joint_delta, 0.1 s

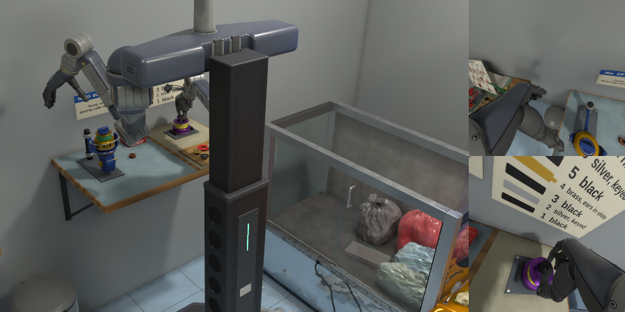R joints 13 25 -2 78 -2 -66 9, 588 -302 65, 2 5 -100, 95 -32 1, 16, tips 17 24 107, 18 67 108, 6 44 66, -9 41 59, -21 40 54. L joints -25 49 30 110 -36 -116 21, 500 215 301, 8 -28 -96, -72 -68 14, 96, tips 15 12 123, 21 -106 124, 4 -106 125, -13 -107 122, -28 -104 102. Torso joints 688. Base. Camera -1107 882 987, 66 -58 -47, -65 -76 2

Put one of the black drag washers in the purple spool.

R503494503489510516495496t500501499i501496499m500500500r500500500l500500500 B500500500
